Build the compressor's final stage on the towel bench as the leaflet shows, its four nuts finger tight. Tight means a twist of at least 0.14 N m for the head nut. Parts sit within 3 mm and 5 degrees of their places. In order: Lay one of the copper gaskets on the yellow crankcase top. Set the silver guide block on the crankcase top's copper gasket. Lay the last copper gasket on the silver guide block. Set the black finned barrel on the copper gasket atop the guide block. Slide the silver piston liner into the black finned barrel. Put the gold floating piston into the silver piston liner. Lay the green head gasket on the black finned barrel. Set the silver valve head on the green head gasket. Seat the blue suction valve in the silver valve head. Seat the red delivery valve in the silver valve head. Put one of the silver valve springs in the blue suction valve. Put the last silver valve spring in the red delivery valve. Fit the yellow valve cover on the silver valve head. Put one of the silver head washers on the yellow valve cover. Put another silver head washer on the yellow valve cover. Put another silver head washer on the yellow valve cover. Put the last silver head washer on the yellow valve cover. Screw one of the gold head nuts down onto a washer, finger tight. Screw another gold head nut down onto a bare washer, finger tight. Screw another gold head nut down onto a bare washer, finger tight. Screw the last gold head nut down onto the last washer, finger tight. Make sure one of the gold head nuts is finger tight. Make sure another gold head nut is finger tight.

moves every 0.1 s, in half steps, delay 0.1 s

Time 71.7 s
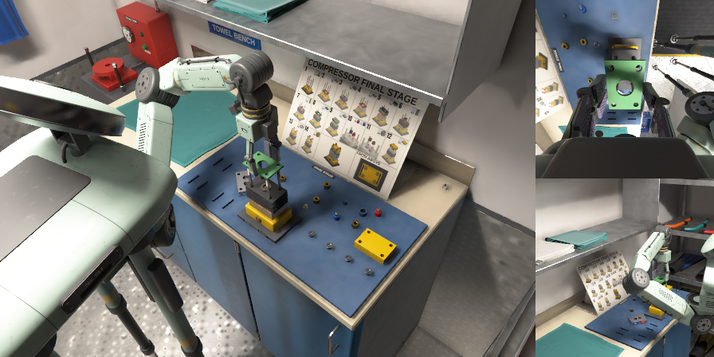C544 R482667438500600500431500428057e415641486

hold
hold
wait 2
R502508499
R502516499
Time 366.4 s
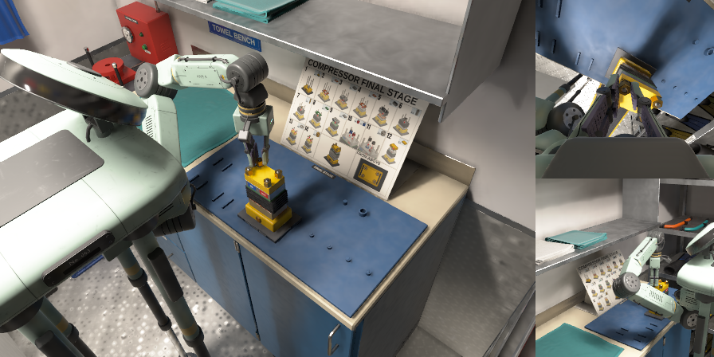C544 R479673447501600500596499473018e411643497

hold
hold
R499500498501546502500
R499500498501594502500
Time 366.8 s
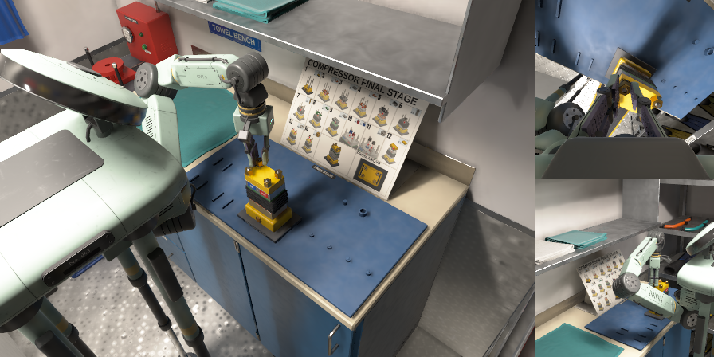C544 R479673447500600500592500460017e413645499

R499500498500610500500e565556532
R500500500500612500500e536532516
R498500501501608502500e514512506
R498500501500610500500e519516507
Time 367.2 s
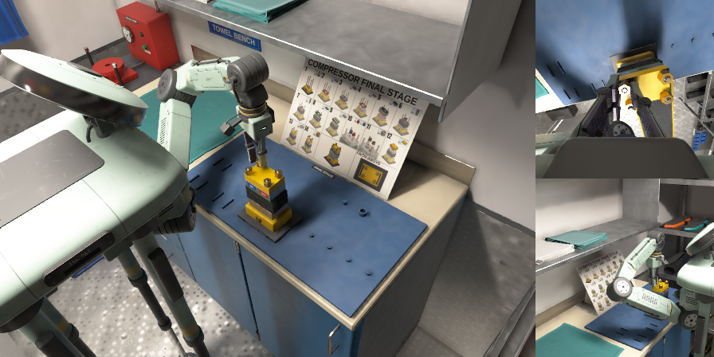C544 R480673447500600500531500405017e422653503

R498500501500610500500e519516507
R498500501501608502500e509504501
R498500501501608502500e502500499
R498500501500610500500e500500500
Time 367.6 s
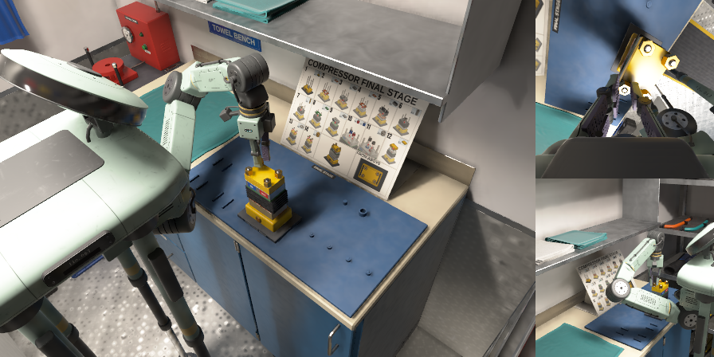C544 R480673447500600500451500413017e425655504

R499500503500610500500e500500500
R499500503500610500500e498500501
R499500503500608500500e498500501
R499500503500610500500e497498499
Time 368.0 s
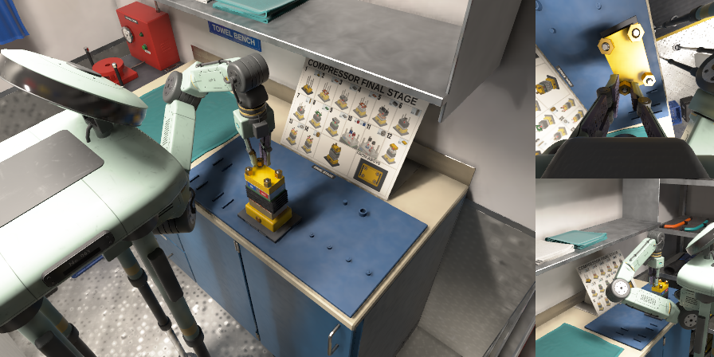C544 R479673447500600500402500478017e425655504

R499500503502610499500e498500501
R501500502500610500500e500500500
R501500502500610500500e498500501
R501500502500610500500e497498499
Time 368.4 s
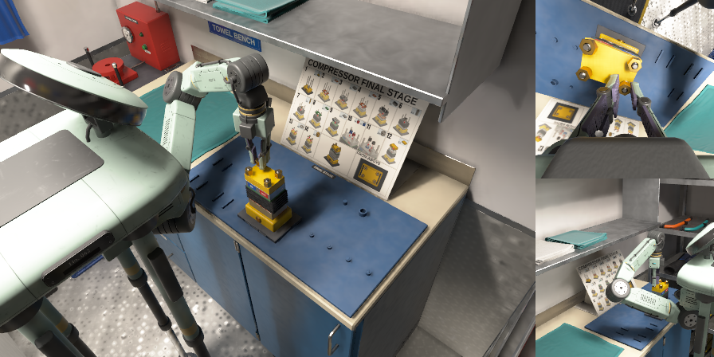C544 R479673447500600500419500558017e425655504

R501500502500608500500e498500501
R501500502500600500500e500500500
R503500501500566500500e500500500
R503500501500524500514
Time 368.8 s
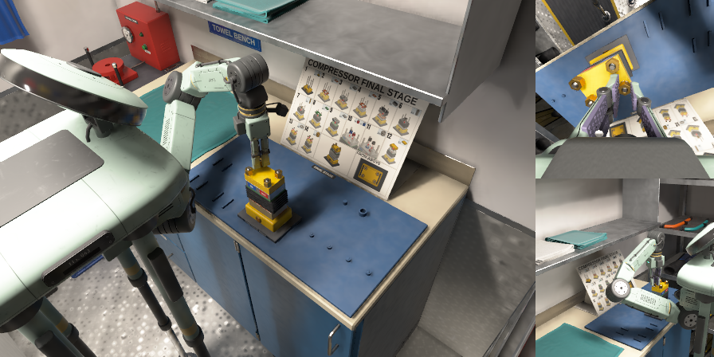C544 R479673447500600500474500597017e425655504

R503500501499502498508
hold
hold
R500500500500492500500
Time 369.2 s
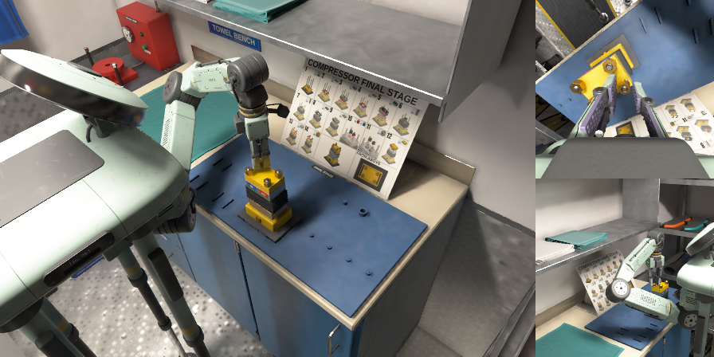C544 R479673447500600500475500597026e425656505

R500500500500454500500e464468486
R498498501500412500500
R497498499500392500500e424430459
R500500500500390500500e451454469
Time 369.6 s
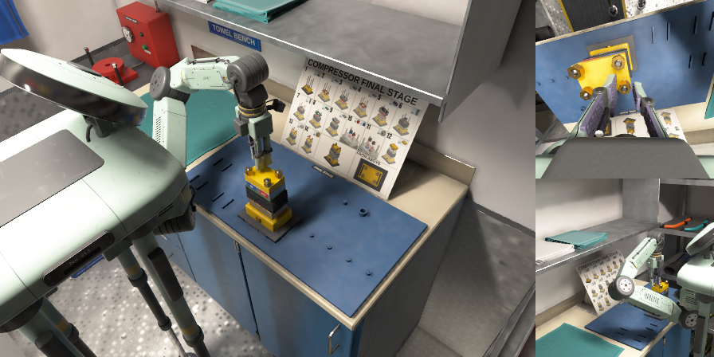C544 R479673447500600500428500569026e414645499

R500500500500392500500e486488490
R503500501500390500500e497500499
R500500500500388500500e495496497
R500500500500392500500e501504504
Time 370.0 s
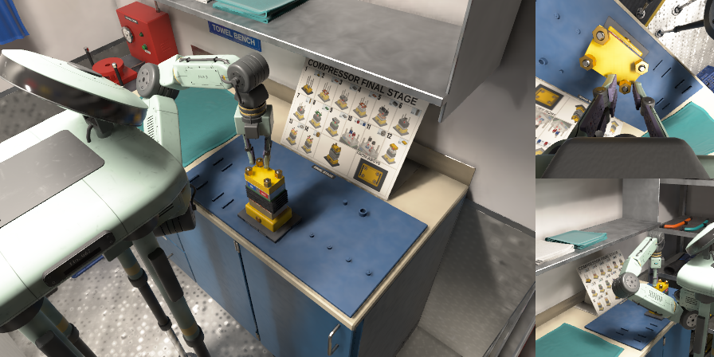C544 R479673447500600500400500492026e411643497

R500500500500392500500e504506505
R500500500500392500500e498500501
R500500500500392500500e495496497
R500500500500392500500e501502502
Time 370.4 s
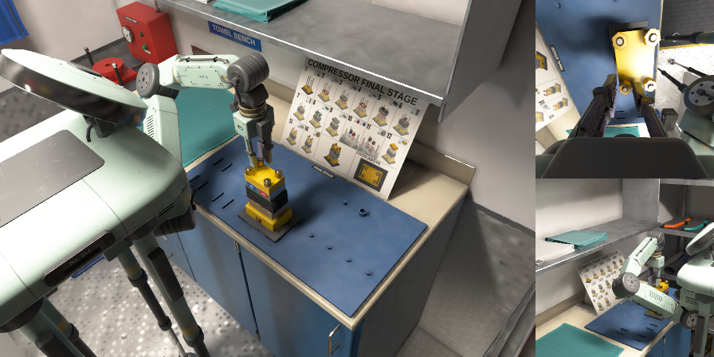C544 R479673447500600500438500421026e411643497

R500500500500390500500e501502502
R500500500500392500500e497498499
R500500500500390500500e500500500
R500500500500392500500e503502501
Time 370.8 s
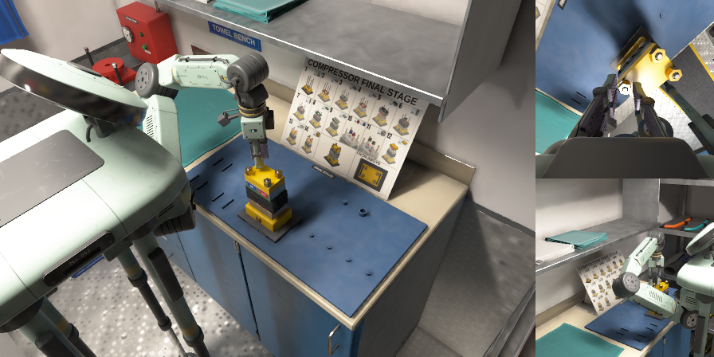C544 R479673447500600500518500402026e411643497

R500500500500392500500e500500500
R500500500500388500500e497496497
R500500500500392500500e503502501
R500500500500400500500e503504503
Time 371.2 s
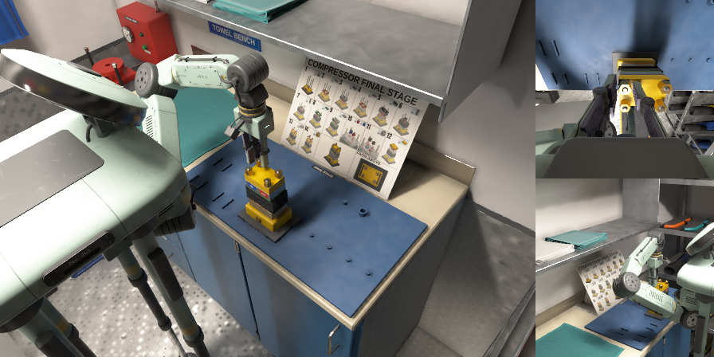C544 R479673447500600500585500447026e411643497

R500500500500438500500e500500500
R500500500500478500500
hold
hold
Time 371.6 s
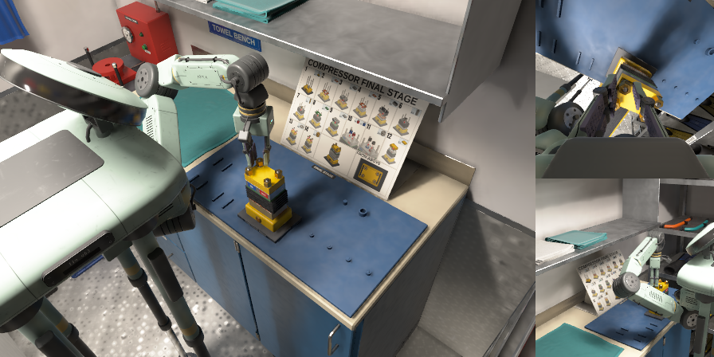C544 R479673447500600500596500473026e411643497

R500500500500500500483
hold
hold
hold
hold
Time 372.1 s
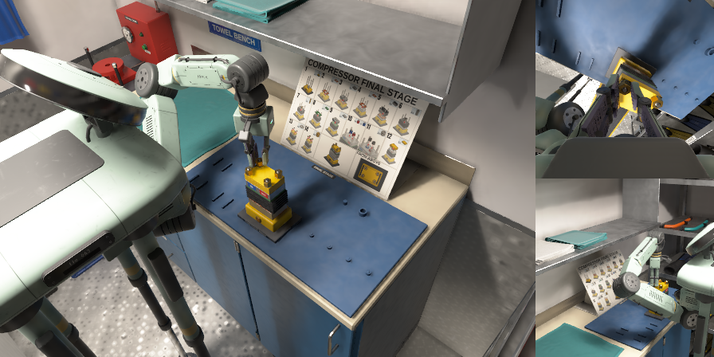C544 R479673447500600500596500473018e411643497

hold
hold
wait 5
R498500501500548500500
R498500501500594500500
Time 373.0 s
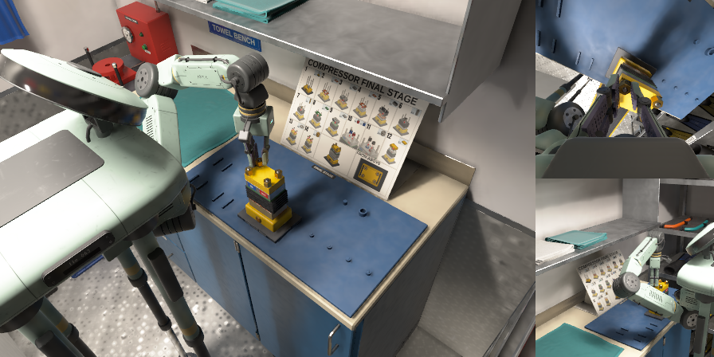C544 R479673447500600500595500468018e414646499

R498500501500608500500e563556533
R498500501500608500500e534532516
R498500501500610500500e514512506
R498500501500612500500e500500500
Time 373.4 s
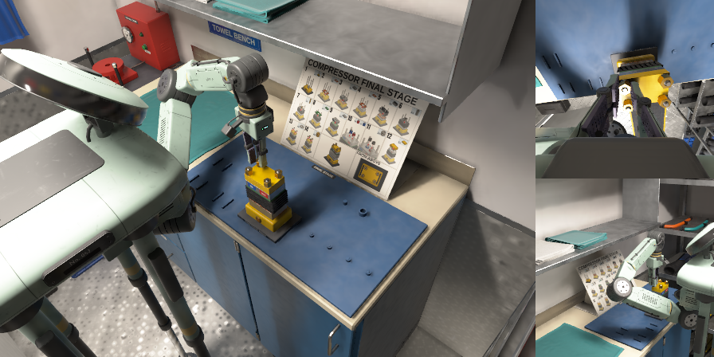C544 R479673447500600500541500409018e423654504

R499500503500608500500e497498499
R499500503500608500500e502502499
R499500503500610500500e499500498
R499500503500610500500e497496497
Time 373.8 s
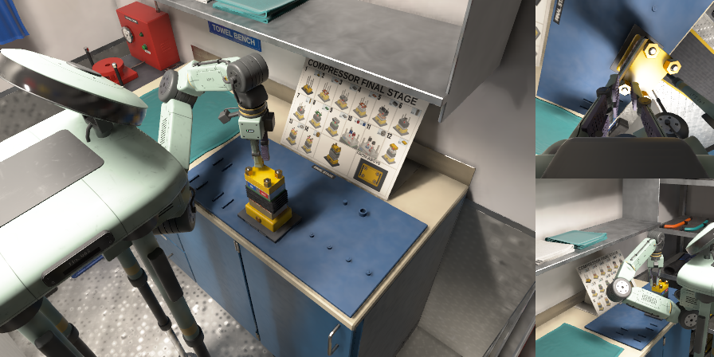C544 R479673447500600500460500408018e423654504

R499500503500608500500e500500500
R499500503502608499500e495494497
R499500503502610499500e495496497
R499500503502610499500e500500500
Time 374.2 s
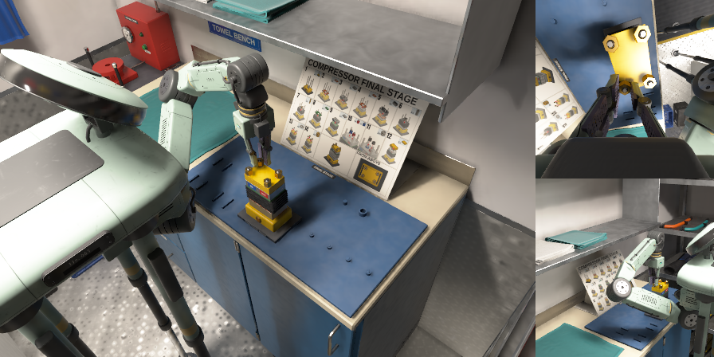C544 R479673447500600500405500469018e422653504

R499500503500608500500e504504501
R499500503500610500500e497498499
R499500503502610499500e497498499
R499500503502608499500e504502501
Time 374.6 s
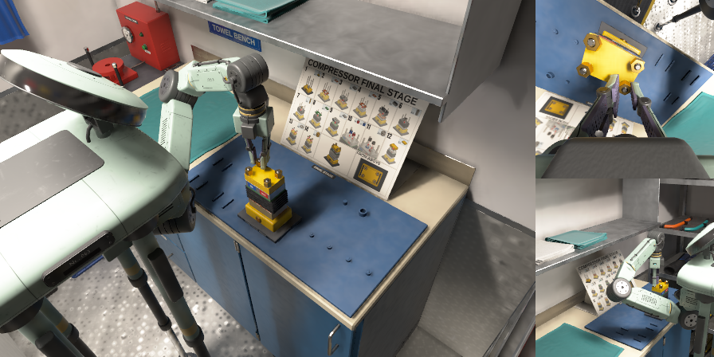C544 R479673447500600500413500549018e423654504

R499500503500610500500e516514505
R499500503500604500500e514512504
R501500502500564500500e504502501
R501500502500520500514
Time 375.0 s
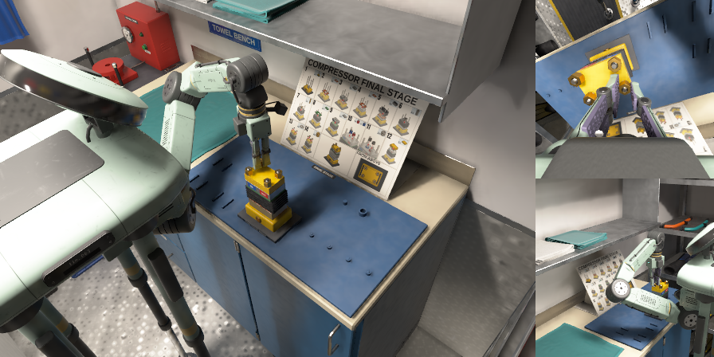C544 R479673447500600500471500596018e425656505

R501500502500502500508
hold
hold
R500500500500492500500
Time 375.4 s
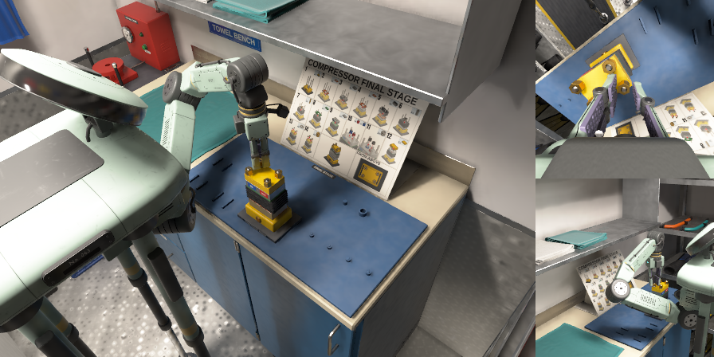C544 R479673447500600500475500597026e425656505

R500500500500454500500
R498500501500412500500e434442470
R498498501500394500500
R500498500500392500500e448452468
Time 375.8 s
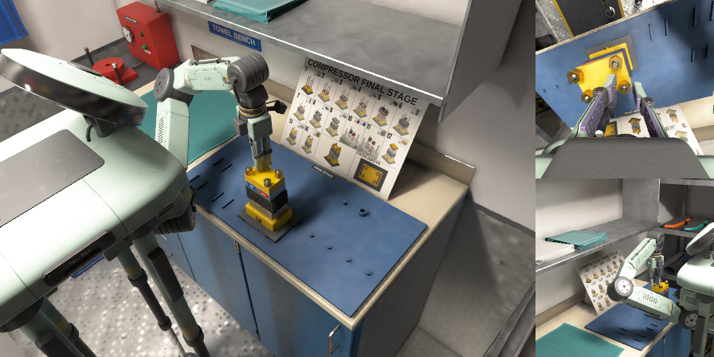C544 R479673447500600500435500576026e413646499

R502500499500392500500e481484487
R500502500500390500500e497500499
R500500500499392498500e498502501
R500500500500392500500e495496497
